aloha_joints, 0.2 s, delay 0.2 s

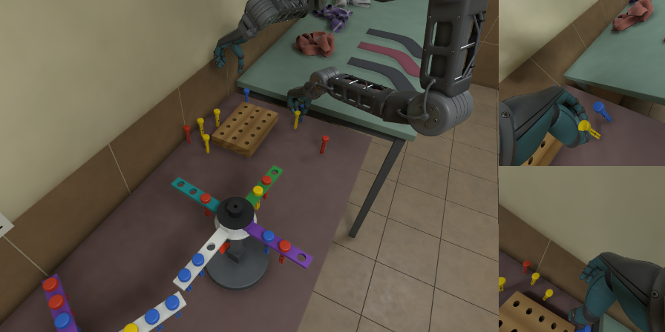R joints -30 12 -28 135 -41 -97 78, 282 -210 248, 0 0 -100, 57 -82 0, 60, tips 15 9 124, 21 84 125, 4 84 125, -12 85 122. L joints -1 27 -84 104 0 -40 2, 70 -72 81, 0 0 -100, -12 99 0, 18, tips 15 -30 124, 24 -64 125, 6 -64 125, -10 -40 60. Torso joints 572. Base. Camera 669 667 797, -32 -59 -74, -89 46 2
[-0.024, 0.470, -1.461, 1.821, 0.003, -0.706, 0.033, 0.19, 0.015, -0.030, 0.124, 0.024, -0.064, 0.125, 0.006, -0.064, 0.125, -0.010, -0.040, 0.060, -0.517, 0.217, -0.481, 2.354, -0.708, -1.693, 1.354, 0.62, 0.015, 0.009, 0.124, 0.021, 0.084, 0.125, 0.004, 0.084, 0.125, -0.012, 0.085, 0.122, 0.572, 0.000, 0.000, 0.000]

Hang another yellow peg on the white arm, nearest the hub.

[0.004, 0.502, -1.470, 1.889, 0.026, -0.745, 0.040, 0.04, 0.015, -0.037, 0.122, 0.023, -0.061, 0.124, 0.006, -0.059, 0.124, -0.010, -0.041, 0.057, -0.515, 0.216, -0.482, 2.356, -0.709, -1.696, 1.352, 0.62, 0.015, 0.009, 0.124, 0.021, 0.084, 0.125, 0.004, 0.085, 0.125, -0.013, 0.085, 0.122, 0.571, 0.000, 0.000, 0.000]
